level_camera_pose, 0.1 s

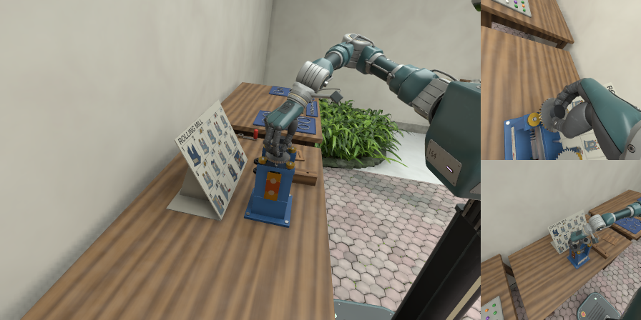R 140 345 687, 0 100 -1, -79 -1 -61, 21, tips 15 29 124, 25 64 125, 6 66 125, -10 43 56, -22 42 51. Base. Camera 1362, 4 49 87, 100 -8 0
R535586422500600499421499439021t500500500i500500500m500500500r500500500l500500500 B500500500

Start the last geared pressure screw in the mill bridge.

R535587422500600499421499439006t504539482i496480492m500480491
